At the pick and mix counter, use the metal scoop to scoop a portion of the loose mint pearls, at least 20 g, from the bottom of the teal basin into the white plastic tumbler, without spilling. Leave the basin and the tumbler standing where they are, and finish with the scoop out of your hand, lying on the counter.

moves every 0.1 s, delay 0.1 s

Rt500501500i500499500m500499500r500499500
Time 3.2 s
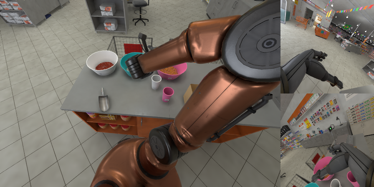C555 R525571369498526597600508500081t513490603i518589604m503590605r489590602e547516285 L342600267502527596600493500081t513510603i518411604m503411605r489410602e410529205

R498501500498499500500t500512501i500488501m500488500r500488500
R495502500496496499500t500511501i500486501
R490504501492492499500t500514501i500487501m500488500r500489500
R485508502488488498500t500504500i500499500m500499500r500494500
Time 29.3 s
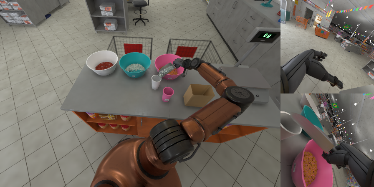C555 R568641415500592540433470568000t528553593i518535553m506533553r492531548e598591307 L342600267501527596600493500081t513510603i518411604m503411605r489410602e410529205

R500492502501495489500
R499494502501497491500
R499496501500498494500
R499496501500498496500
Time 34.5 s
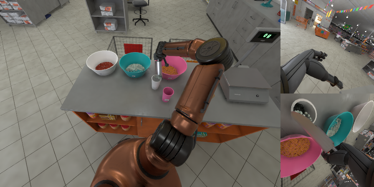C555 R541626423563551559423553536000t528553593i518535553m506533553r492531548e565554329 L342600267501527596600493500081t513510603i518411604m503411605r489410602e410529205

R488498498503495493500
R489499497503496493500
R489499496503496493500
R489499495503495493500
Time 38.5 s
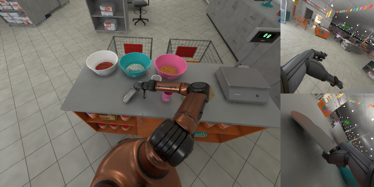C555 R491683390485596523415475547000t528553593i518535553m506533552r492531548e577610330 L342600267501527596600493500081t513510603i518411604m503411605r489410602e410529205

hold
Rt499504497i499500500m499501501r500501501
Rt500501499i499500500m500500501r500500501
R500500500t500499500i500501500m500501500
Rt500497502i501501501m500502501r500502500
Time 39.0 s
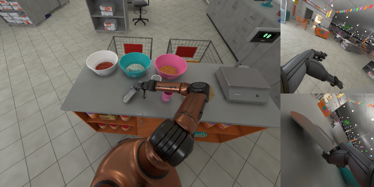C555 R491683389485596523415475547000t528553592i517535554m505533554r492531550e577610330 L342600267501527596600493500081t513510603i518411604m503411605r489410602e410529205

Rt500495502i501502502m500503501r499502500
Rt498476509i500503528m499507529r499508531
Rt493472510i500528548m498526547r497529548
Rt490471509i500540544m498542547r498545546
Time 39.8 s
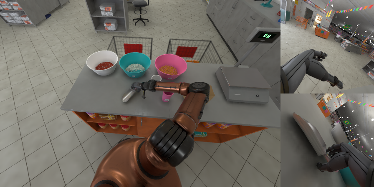C555 R491682390485596523415475547040t518518604i518575605m503565604r490571602e577610330 L342600267501527596600493500081t513510603i518411604m503411605r489410602e410529206

Rt493490500r500495500
Rt493491500r500496500
Rt495492500
hold
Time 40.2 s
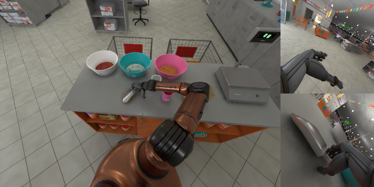C555 R491682390485596523415475547042t511512604i518567605m504566605r490567602e577610330 L342600267501527596600493500081t513510603i518411604m503411605r489410602e410529206

hold
R501501500t500495500
R502497499
R503491498t501497500
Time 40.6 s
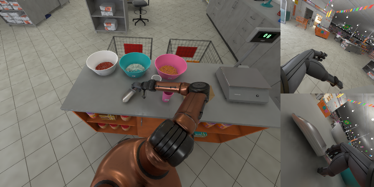C555 R491682389485596523415475547045t509509604i518567605m504566605r490567602e577610330 L342600267501527596600493500081t513510603i518411604m503411605r489410602e410529205

R503481496t503502500
R504472494t503505500
R503463494
R503458495
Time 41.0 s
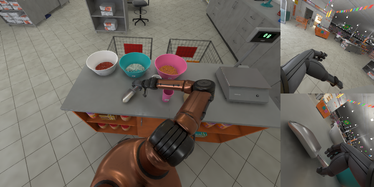C555 R492673388485596523415475547044t512510604i518567605m504566605r490567602e580604329 L342600267501527596600493500081t513510603i518411604m503411605r489410602e410529205

R502458497
R501462498
R500468499
R500474500
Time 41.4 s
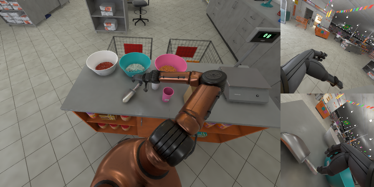C555 R493655386485596523415476547042t512511604i518567605m504566605r490567602e582588328 L342600267501527596600493500081t513510603i518411604m503411605r489410602e410529205

R500481500
R500488500
hold
hold
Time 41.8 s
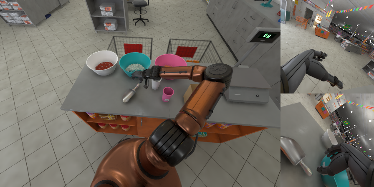C555 R493648386485596523415476547042t512511604i518567605m504566605r490567602e581579327 L342600267501527596600493500081t513510603i518411604m503411605r489410602e410529205

hold
hold
hold
hold
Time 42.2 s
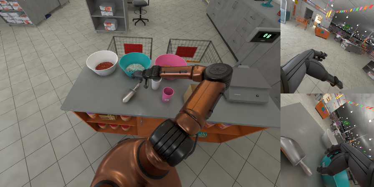C555 R493648386485596523415476547042t512511604i518567605m504566605r490567602e581579327 L342600267501527596600493500081t513510603i518411604m503411605r489410602e410529205

hold
hold
hold
hold
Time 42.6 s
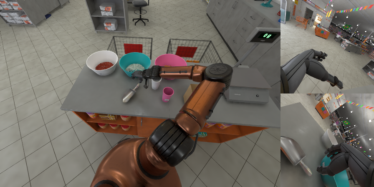C555 R493648386485596523415476547042t512511604i518567605m504566605r490567602e581579327 L342600267501527596600493500081t513510603i518411604m503411605r489410602e410529205

hold
hold
hold
hold
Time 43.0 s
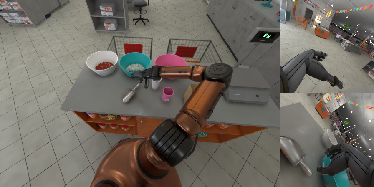C555 R493648386485596523415476547042t512511604i518567605m504566605r490567602e581579327 L342600267501527596600493500081t513510603i518411604m503411605r489410602e410529205

done
